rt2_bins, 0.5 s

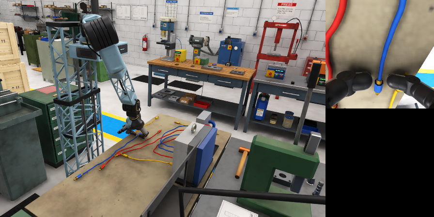R 387 -46 8, -3 37 -93, -100 8 6, 21, tips 0 -23 157, 30 125 157, 0 21 160, -30 123 159. Base. Camera 925 -1160 746, -29 87 -40, 94 34 5

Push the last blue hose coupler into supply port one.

0 128 128 125 128 128 128 220 128 128 128 128 128 128 128 128 128 128 128 128 128 128 128
